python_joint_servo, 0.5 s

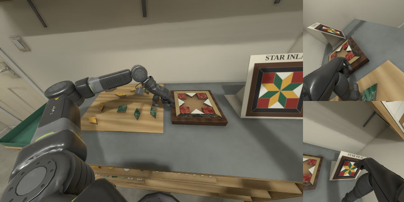R joints 133 18 -83 57 -95 95 -142, 599 -116 1229, 0 0 -100, 100 0 0, 96, tips 15 -12 123, 21 106 124, 4 106 125, -13 107 122, -28 104 102. L joints 96 70 -84 108 106 -60 -27, 470 257 896, 1 0 -100, -48 87 -1, 25, tips 16 -19 106, 17 -75 107, 6 -43 74, -10 -40 66, -21 -39 59. Torso joints 199. Base. Head 36 35. Camera 135 53 1291, 58 48 -66, 58 -81 -8
right.servo_j([2.325, 0.310, -1.443, 0.987, -1.659, 1.655, -2.471])
right.gripper.move(0.096)
right.move_thumb(0.015, -0.012, 0.123)
right.move_index(0.021, 0.106, 0.124)
right.move_middle(0.004, 0.106, 0.125)
right.move_ring(-0.013, 0.107, 0.122)
right.move_little(-0.028, 0.104, 0.102)
left.servo_j([1.675, 1.224, -1.462, 1.887, 1.854, -1.049, -0.467])
left.gripper.move(0.025)
left.move_thumb(0.016, -0.019, 0.106)
left.move_index(0.017, -0.075, 0.107)
left.move_middle(0.006, -0.043, 0.074)
left.move_ring(-0.010, -0.040, 0.066)
left.move_little(-0.021, -0.039, 0.059)
torso.move(0.199)
base.move(0.000, 0.000, 0.000)
head.move(0.627, 0.610)

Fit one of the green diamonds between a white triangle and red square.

right.servo_j([2.324, 0.310, -1.444, 0.985, -1.659, 1.654, -2.473])
left.servo_j([1.619, 1.353, -1.446, 1.891, 1.917, -1.068, -0.623])
left.gripper.move(0.027)
left.move_thumb(0.017, -0.018, 0.106)
left.move_index(0.016, -0.076, 0.107)
